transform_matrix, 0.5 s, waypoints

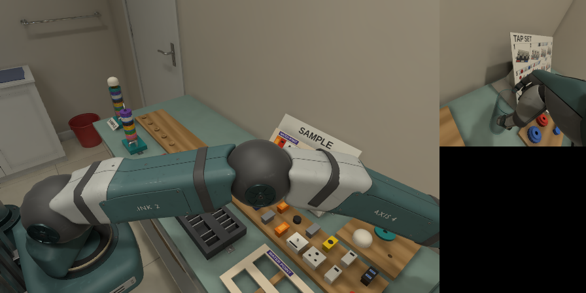R 673 -529 158, 36 13 -92, 34 -94 0, 41, tips 15 8 124, 15 85 125, 6 44 74. Base. Camera 71 -412 718, 52 63 -58, 76 -65 -1
matrix: 0.868 0.337 0.364 0.673 0.310 -0.941 0.132 -0.529 0.388 -0.002 -0.922 0.158; gripper: 0.041; thumb: 0.015 0.008 0.124; index: 0.015 0.085 0.125; middle: 0.006 0.044 0.074
base: 0.000 0.000 0.000

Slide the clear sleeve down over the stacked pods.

matrix: 0.869 0.336 0.364 0.673 0.310 -0.942 0.131 -0.529 0.387 -0.001 -0.922 0.158; gripper: 0.020; thumb: 0.016 0.021 0.123; index: 0.016 0.071 0.124; middle: 0.006 0.044 0.071
